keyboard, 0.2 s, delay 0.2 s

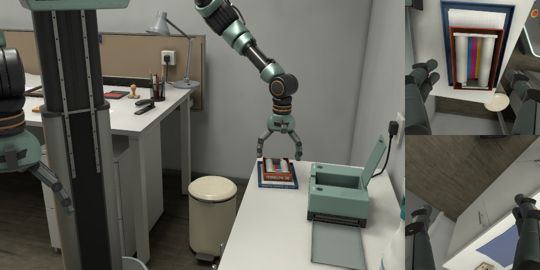R -296 354 563, 0 100 0, 87 0 50, 126, tips 0 -75 146, 12 74 147, -12 74 147. L 254 534 1226, 0 100 0, -99 0 11, 108, tips 0 63 145, 12 -62 147, -12 -62 147. Camera 607, 0 35 94, 100 0 0

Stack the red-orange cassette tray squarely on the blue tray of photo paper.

L> a7 r25 s2
